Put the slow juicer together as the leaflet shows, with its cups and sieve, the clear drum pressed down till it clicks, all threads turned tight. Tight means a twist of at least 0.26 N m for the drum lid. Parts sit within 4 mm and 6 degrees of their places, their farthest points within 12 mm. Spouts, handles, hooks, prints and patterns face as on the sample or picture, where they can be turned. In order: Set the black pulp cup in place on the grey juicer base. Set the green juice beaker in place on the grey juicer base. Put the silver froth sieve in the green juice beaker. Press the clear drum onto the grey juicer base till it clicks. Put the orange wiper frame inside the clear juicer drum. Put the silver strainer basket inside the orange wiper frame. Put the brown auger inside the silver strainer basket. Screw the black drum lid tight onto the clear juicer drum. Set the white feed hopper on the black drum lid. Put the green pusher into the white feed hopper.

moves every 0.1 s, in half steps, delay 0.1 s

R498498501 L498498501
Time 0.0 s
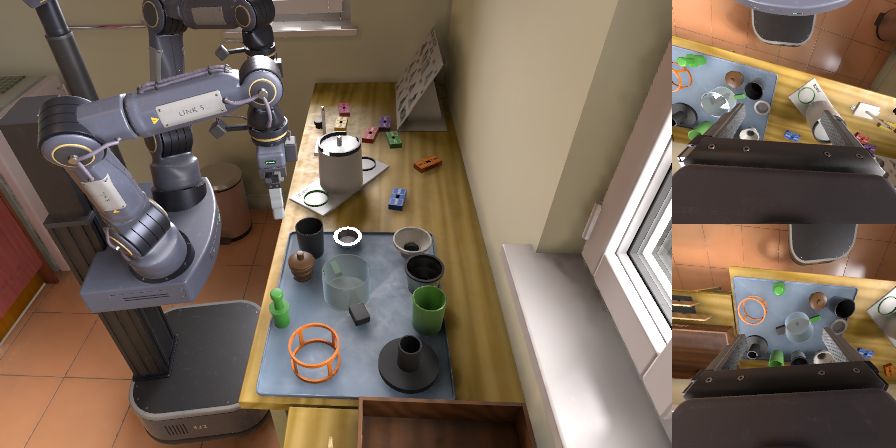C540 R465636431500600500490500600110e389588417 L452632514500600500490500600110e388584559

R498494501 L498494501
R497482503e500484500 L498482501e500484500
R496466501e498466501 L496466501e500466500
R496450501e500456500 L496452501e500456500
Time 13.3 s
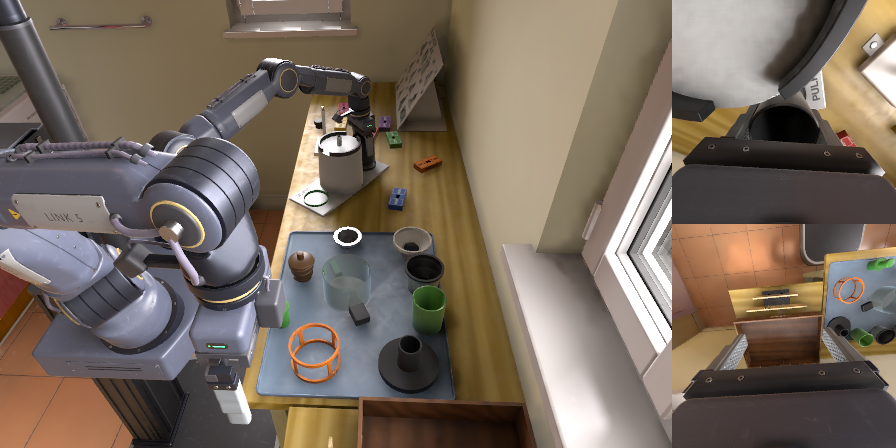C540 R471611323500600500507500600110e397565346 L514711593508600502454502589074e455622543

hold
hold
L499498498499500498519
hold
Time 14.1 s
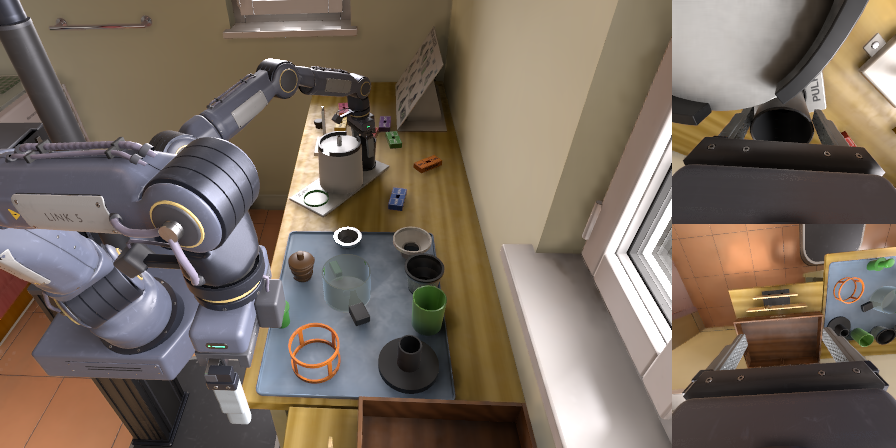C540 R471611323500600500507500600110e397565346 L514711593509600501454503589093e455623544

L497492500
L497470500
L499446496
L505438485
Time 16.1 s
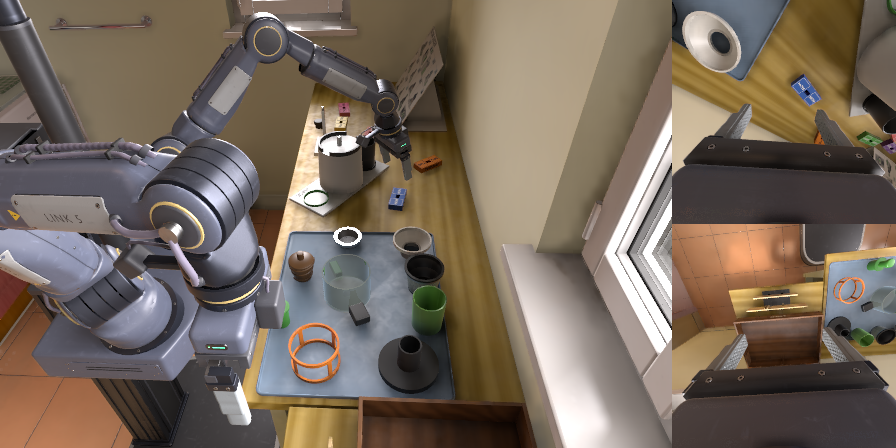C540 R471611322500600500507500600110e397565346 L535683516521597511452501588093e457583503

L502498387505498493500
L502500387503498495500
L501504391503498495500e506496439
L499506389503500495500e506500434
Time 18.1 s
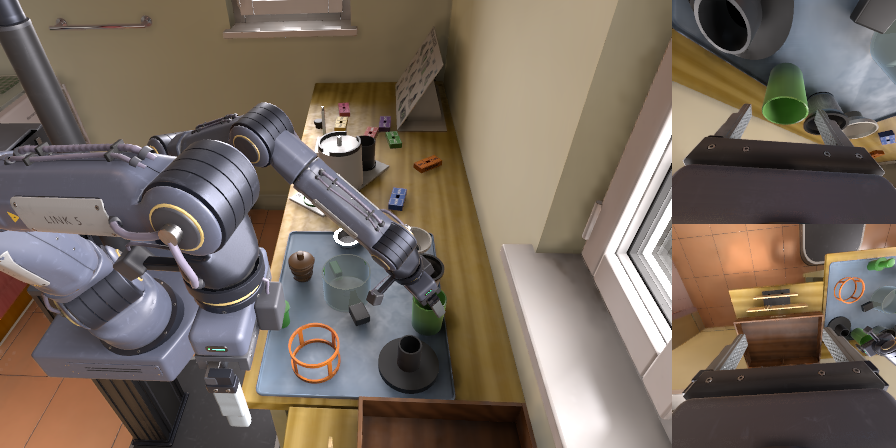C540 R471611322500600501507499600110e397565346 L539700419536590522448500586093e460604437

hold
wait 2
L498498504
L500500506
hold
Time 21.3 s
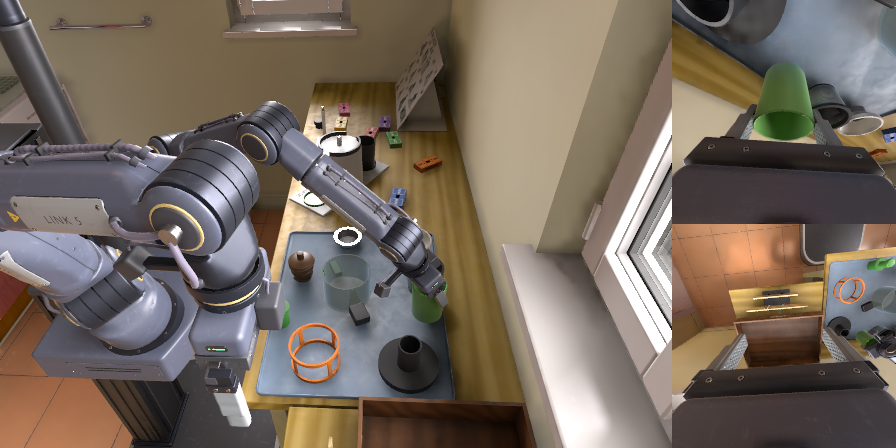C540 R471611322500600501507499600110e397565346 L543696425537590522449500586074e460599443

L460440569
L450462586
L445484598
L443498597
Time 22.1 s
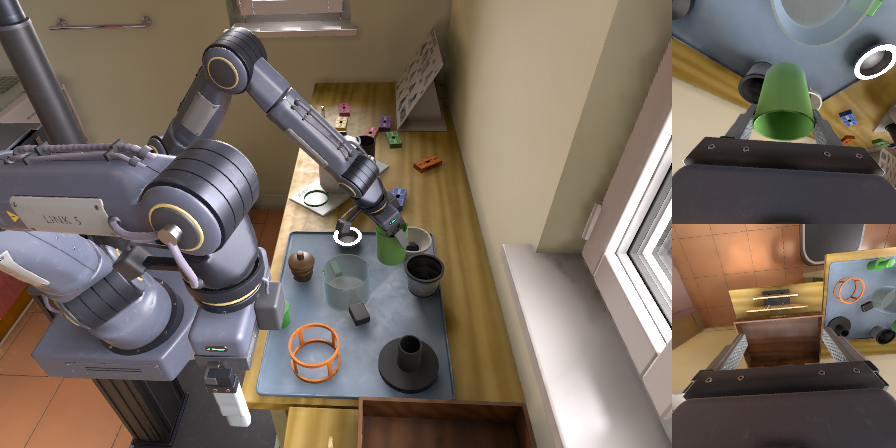C540 R471611322500600501507499600110e397565346 L523686461537590522449500586074e448576461

L445514601
L446514597
L446514600
L446516600500500500500
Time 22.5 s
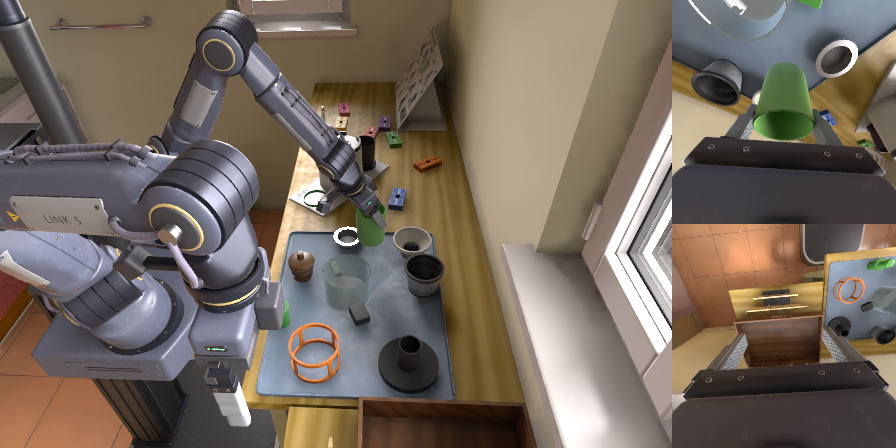C540 R471611322500600501507499600110e397565346 L512689481537590522449500586074e445572469

L446516600
L445516598
L445516598
L446516597
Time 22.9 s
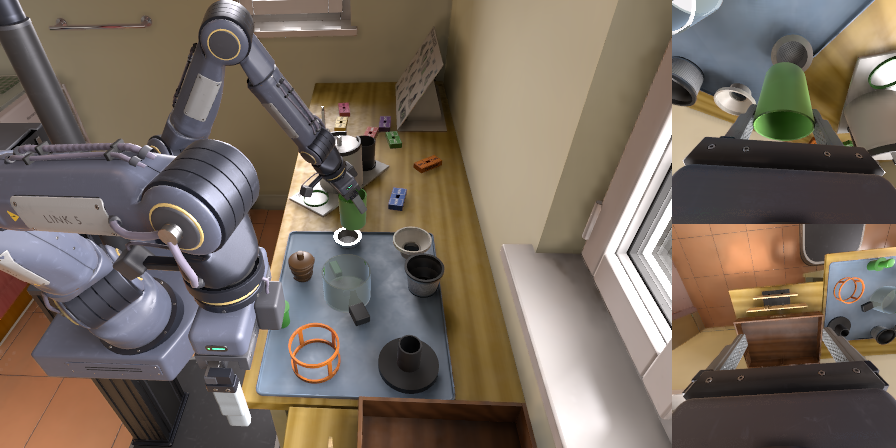C540 R471611322500600501507499600110e397565346 L501693501537590522449500586074e445570477

L448518598
L448518598
L446518600
L446518597e508514567
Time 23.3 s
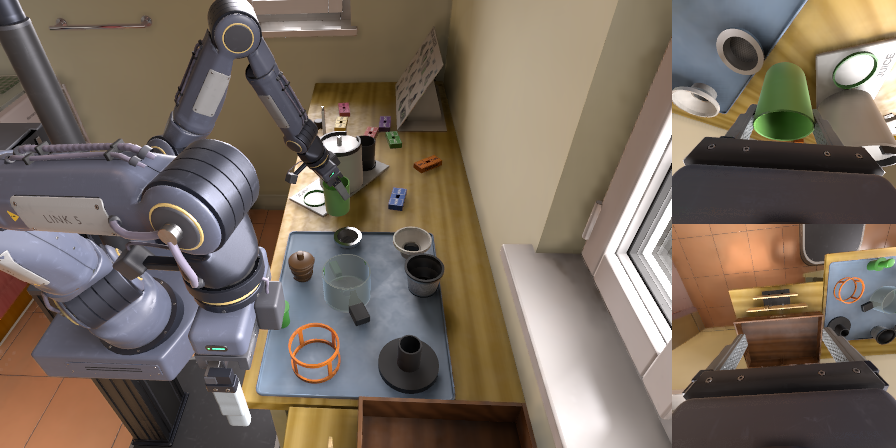C540 R471611322500600501507499600110e397565346 L490697522537590522449500586074e447572490

L446520594e509518566
L450520589e508520564
L459518575e506520556
L471516552e509518537
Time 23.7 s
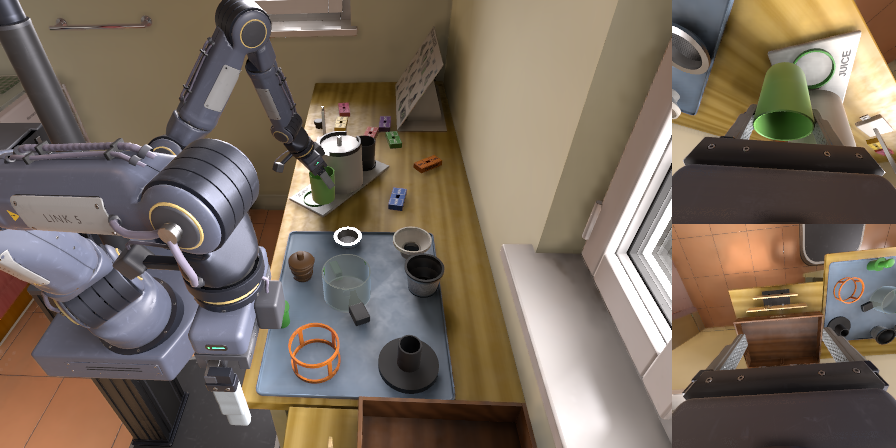C540 R471611322500600501507499600110e397565346 L479701541537590522449500586074e448575503

L482512529e510514521
L492504512e507508508
hold
hold
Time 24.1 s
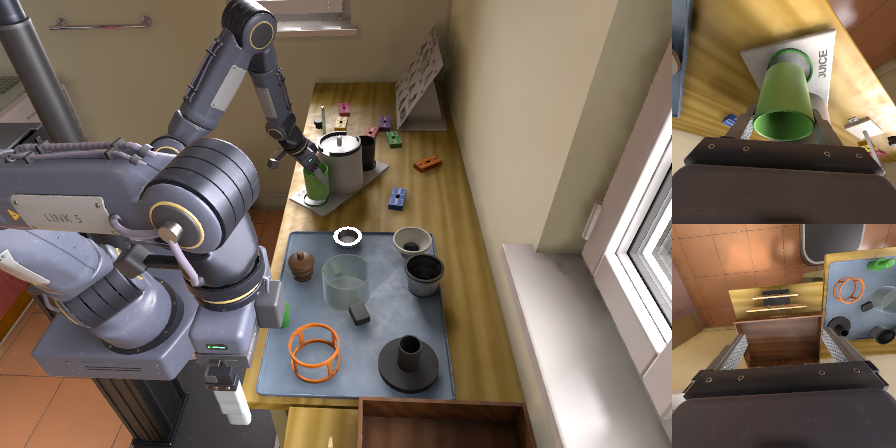C540 R471611322500600500507500600110e397565346 L477703546537590522449500586074e449577506

hold
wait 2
L499500498
hold
L499500498
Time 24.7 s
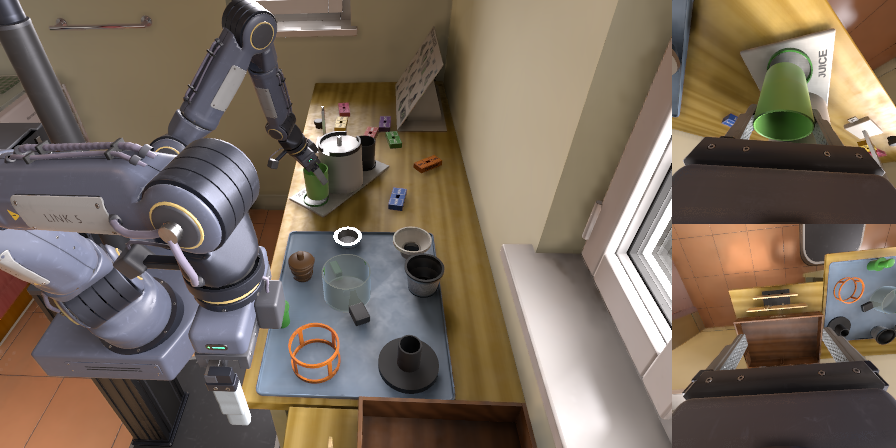C540 R471611322500600500507500600110e397565346 L477703546537590522449500586074e450577505

hold
hold
L493508504
L488518508503500500500
L491524508
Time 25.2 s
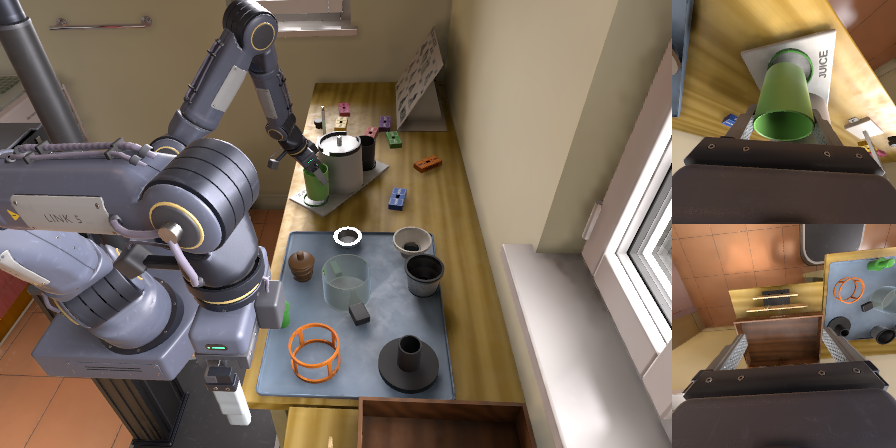C540 R471611322500600500507500600110e397565346 L476705546537590522449500586074e453580505

L495520504503500500500
L497516503
L497514500
hold
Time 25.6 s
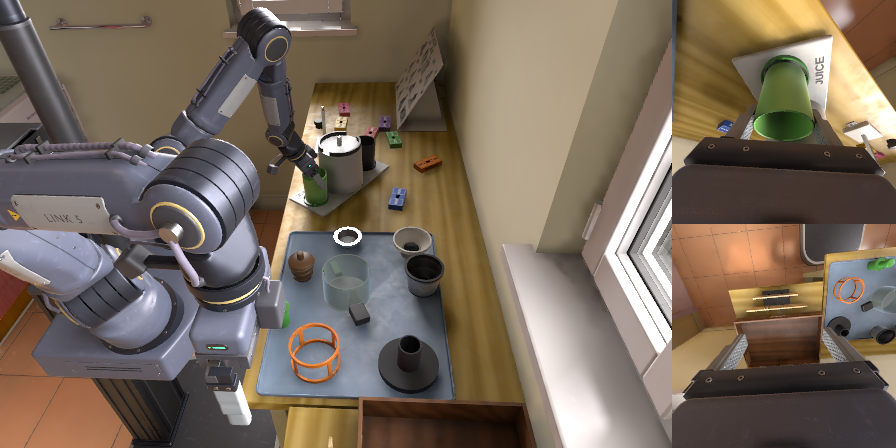C540 R471611322500600500507500600110e397565346 L475709547536590524448498586074e457584504

hold
hold
L499508498501502502518
hold
hold
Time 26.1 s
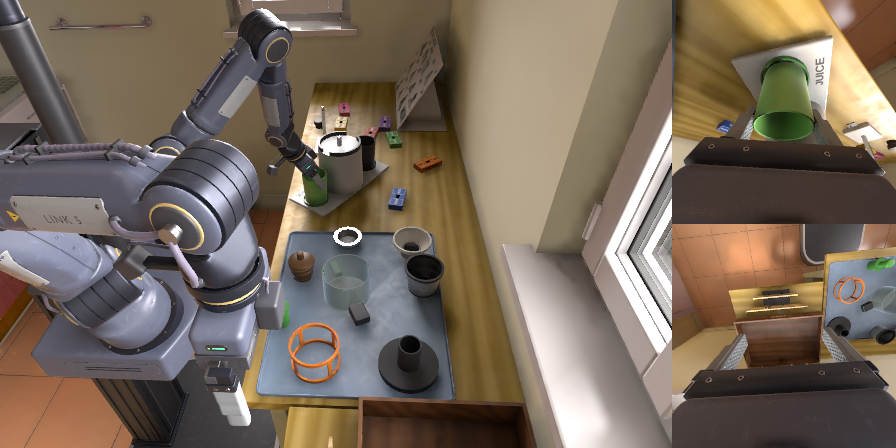C540 R471611322500600501507499600110e397565346 L475709547537590524449498586074e457584504

hold
L498500501500500500500
hold
L497482500
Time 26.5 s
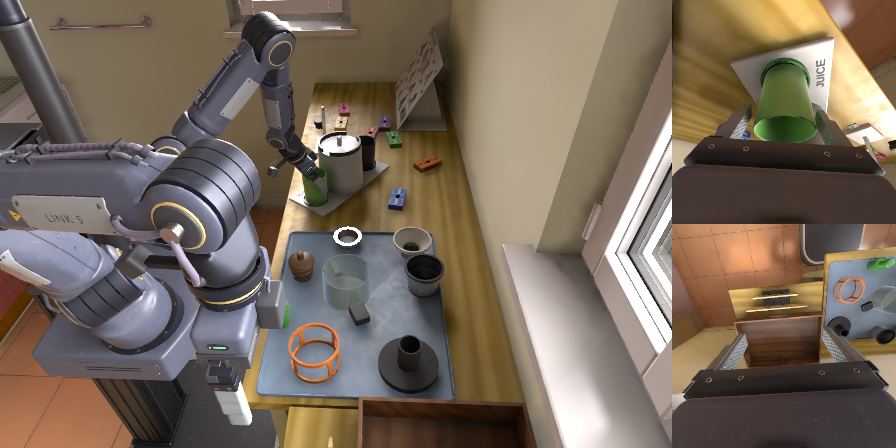C540 R471611322500600500507500600110e397565346 L475710547536590524449498586092e458585504

L499458498
L502438493498500501500
L504436483495500504500
L510448475497500505500
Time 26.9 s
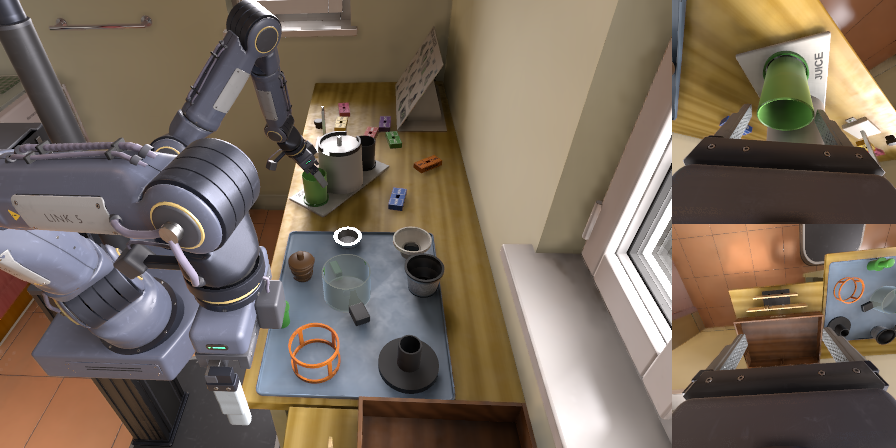C540 R471611322500600500507500600110e397565346 L476701546536591523449499586092e443573507

L515468471497500505500
L517484467497500505500
L515486468497500505500
L514488464495500507500
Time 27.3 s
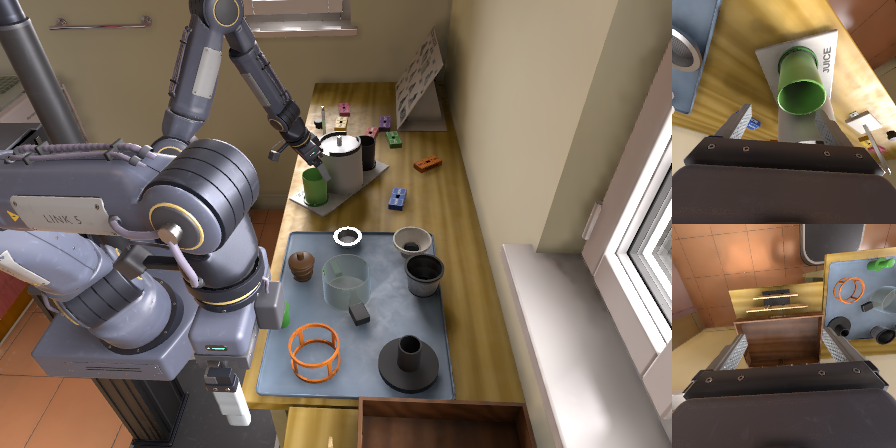C540 R471611322500600500507500600110e397565346 L479695540532592521449498586092e429569515

L521494448494500511500
L533508422489500515500
L544520401487502519500
L544530398486502520500
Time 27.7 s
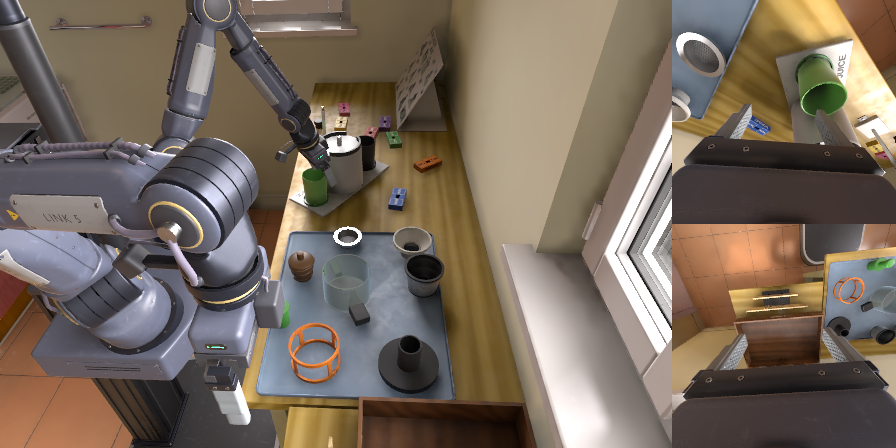C540 R471611322500600500507500600110e397565346 L485695527523596516449499586092e433572517

L541538404486500520500
L538546409486500520500
L535554415487500519500
L530562421487500516500
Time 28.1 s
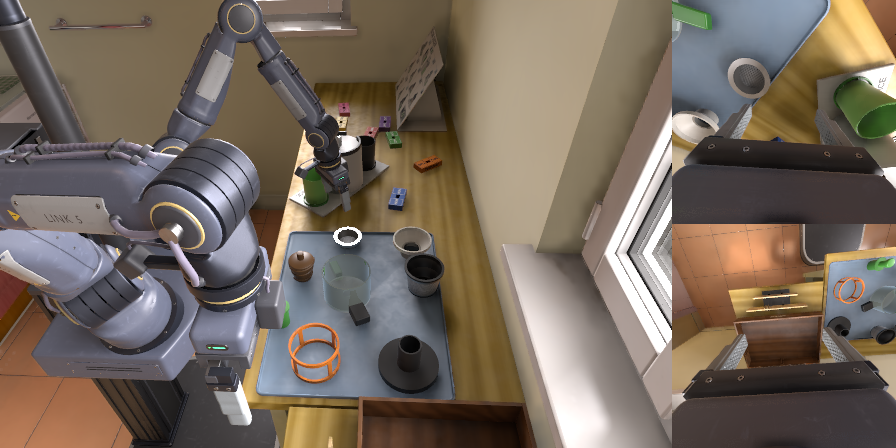C540 R471611322500600500507500600110e397565346 L493704507508599506449499586092e449581515

L523558441489500512500
L514546464494500508500
L504528483
hold
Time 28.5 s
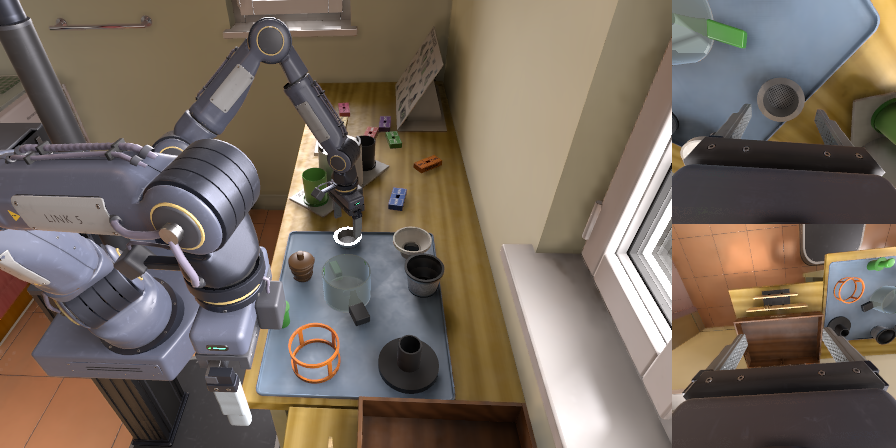C540 R471611322500600500507500600110e397565346 L498715496500600500449500586092e460590512

hold
hold
L498500501
L498510501
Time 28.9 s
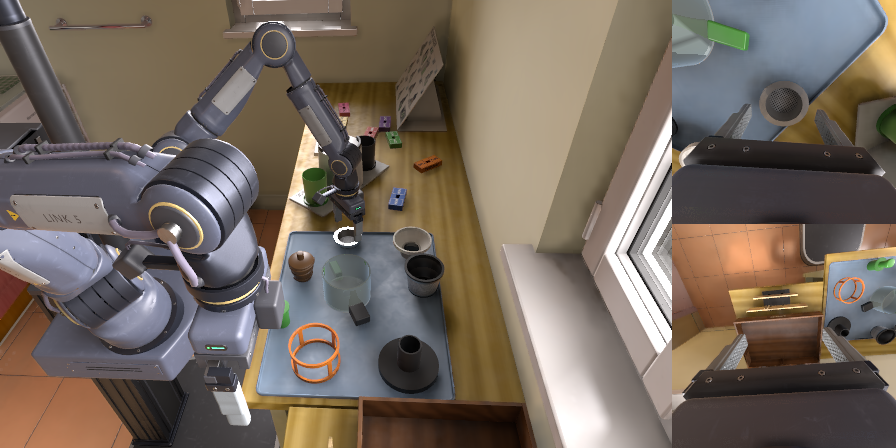C540 R471611322500600500507500600110e397565346 L498715496500600500449500586092e460590512

L497528500
L497536500
L497534500
L498520501
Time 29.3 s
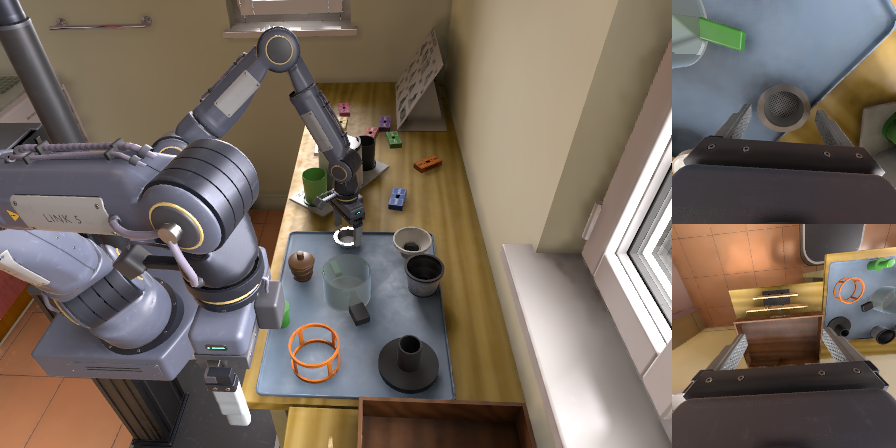C540 R471611322500600500507500600110e397565346 L498721496500600500449500586092e463594511

L497508500
L497502500
hold
hold
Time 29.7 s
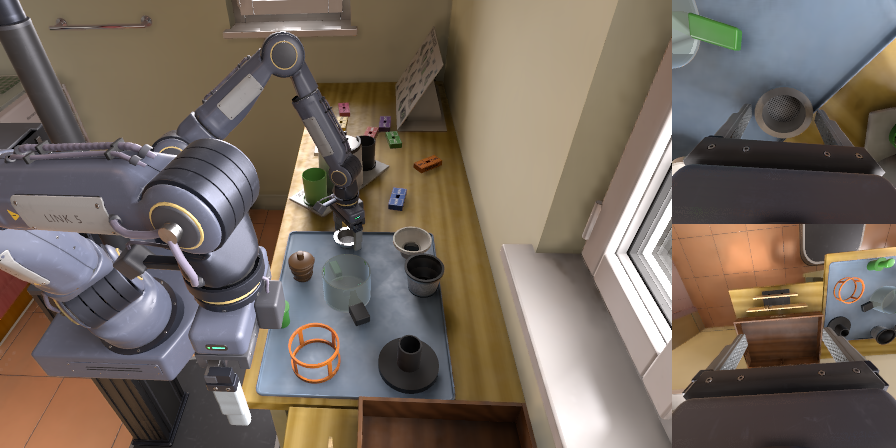C540 R471611322500600500507500600110e397565346 L498723496500600500449500586092e464595511

L498498501498502501460
L498498501498502501460
L498498501500500500460
L497498500500498500460
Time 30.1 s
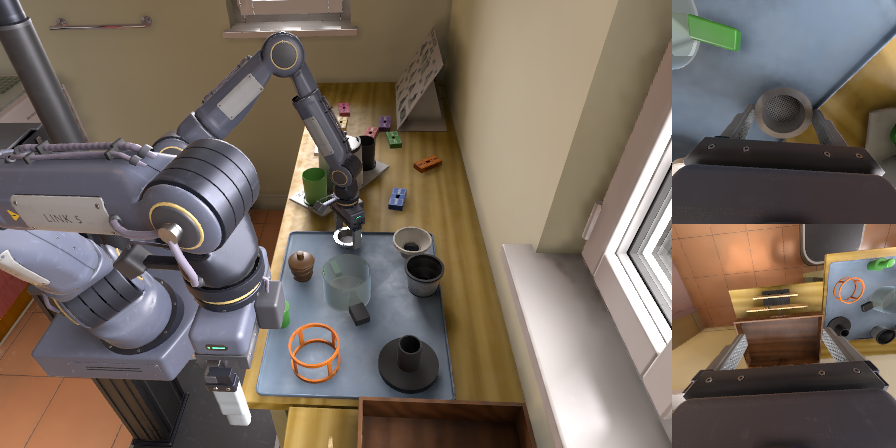C540 R471611322500600500507500600110e397565346 L498723496500600500450500587079e464596512

L497498500499500498490
L498498501499500498490
L498488504500500500490
L495466510
